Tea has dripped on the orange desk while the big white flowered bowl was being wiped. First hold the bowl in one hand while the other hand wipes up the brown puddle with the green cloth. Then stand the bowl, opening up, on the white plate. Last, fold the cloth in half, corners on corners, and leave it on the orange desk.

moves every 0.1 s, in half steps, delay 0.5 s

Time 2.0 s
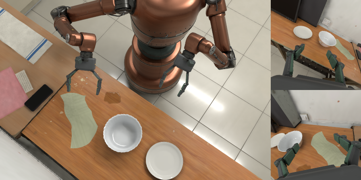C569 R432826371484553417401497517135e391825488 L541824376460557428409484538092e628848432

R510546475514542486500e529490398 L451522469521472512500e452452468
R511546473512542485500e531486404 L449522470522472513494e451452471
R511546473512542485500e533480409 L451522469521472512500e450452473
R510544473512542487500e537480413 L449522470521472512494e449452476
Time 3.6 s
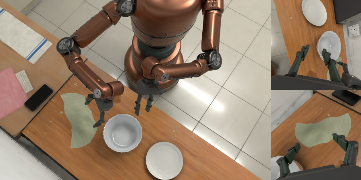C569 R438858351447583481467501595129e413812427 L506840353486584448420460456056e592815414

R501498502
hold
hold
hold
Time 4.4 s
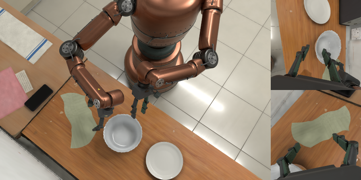C569 R439861350448585487476500597129e415810423 L503842352487586451424460449056e589812414

hold
L501502497
L498516488
L496534476
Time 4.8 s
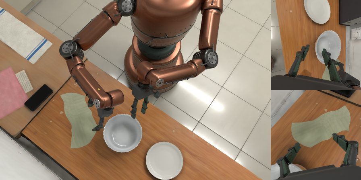C569 R439861350448585487476500597129e415810423 L503841352487586450424460450056e589812414

L492554467
L492564460
L491570458
L490570459
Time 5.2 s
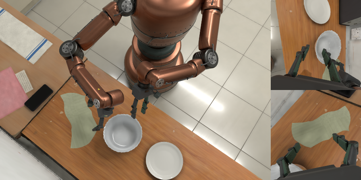C569 R439861350448585487476500597129e415810423 L503842351487586450424460450056e589812414

R501500502 L491564463
L493552469
L496530482
L499512492
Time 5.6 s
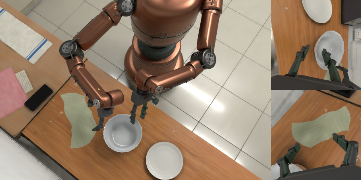C569 R439861350448585487476500597129e415810423 L501853344488586451424460449056e586815415

hold
L501500502498500501460
L501500502500500500460
L501500502500500500460
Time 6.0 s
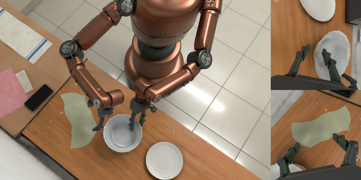C569 R439861350448585487476500597129e415810423 L500862339488586451424460449056e582817416

L500498500500500500460
L500498500500500500460
L500498500500500500466
hold
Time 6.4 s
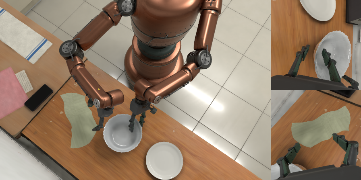C569 R439861350448585487476500597129e415810423 L500863339487586450424459450051e582818416

hold
hold
hold
L502494499
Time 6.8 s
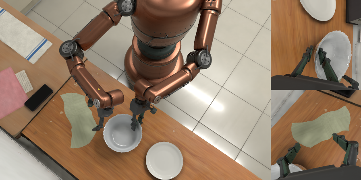C569 R439861350448585487476500597129e415810423 L500863338487586451424460449017e582817416

L511476494499500503500
R500502500 L526452484
R489516498e495494504 L551432469
R475536494e491490510 L571424460
